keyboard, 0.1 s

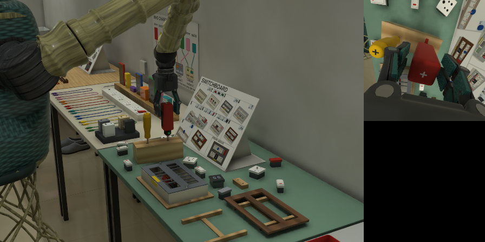R -69 593 1865, 0 100 0, 95 0 32, 64. Base. Camera 789, -1 32 95, 100 2 0

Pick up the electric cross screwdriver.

> f4
